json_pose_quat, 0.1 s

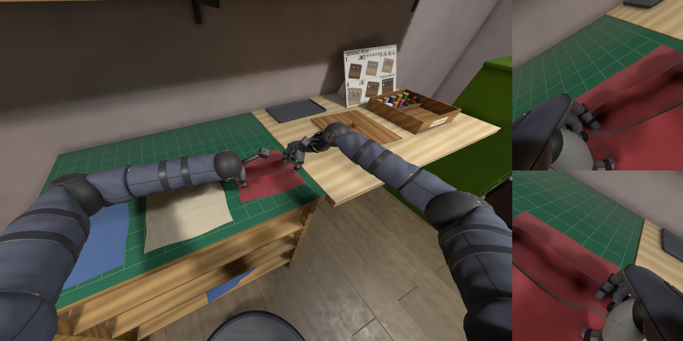R 650 -133 815, -10 20 -98, 87 49 1, 26, tips 15 20 124, 15 77 125, 7 43 74, -10 40 65, -21 39 59. L 569 51 815, 7 -21 -97, -94 -34 0, 26, tips 15 -18 124, 15 -75 125, 6 -44 74, -10 -40 65, -21 -40 59. Base. Head 0 45. Camera 130 0 1306, 71 0 -71, 0 -100 0
{"right": {"position": [0.650, -0.133, 0.815], "rotation": [0.095, -0.500, -0.859, -0.059], "gripper": 0.026, "thumb": [0.015, 0.020, 0.124], "index": [0.015, 0.077, 0.125], "middle": [0.007, 0.043, 0.074], "ring": [-0.010, 0.040, 0.065], "little": [-0.021, 0.039, 0.059]}, "left": {"position": [0.569, 0.051, 0.815], "rotation": [0.066, 0.813, -0.572, 0.091], "gripper": 0.026, "thumb": [0.015, -0.018, 0.124], "index": [0.015, -0.075, 0.125], "middle": [0.006, -0.044, 0.074], "ring": [-0.010, -0.040, 0.065], "little": [-0.021, -0.040, 0.059]}, "base": [0.000, 0.000, 0.000], "head": [0.002, 0.787]}

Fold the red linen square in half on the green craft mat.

{"right": {"position": [0.650, -0.134, 0.812], "rotation": [0.096, -0.500, -0.859, -0.058], "gripper": 0.037, "thumb": [0.014, 0.010, 0.124], "index": [0.015, 0.080, 0.125], "ring": [-0.010, 0.040, 0.066]}, "left": {"position": [0.569, 0.051, 0.812], "rotation": [0.066, 0.813, -0.572, 0.089], "gripper": 0.038, "thumb": [0.015, -0.010, 0.125], "index": [0.015, -0.079, 0.125], "ring": [-0.010, -0.040, 0.066]}, "head": [0.003, 0.787]}
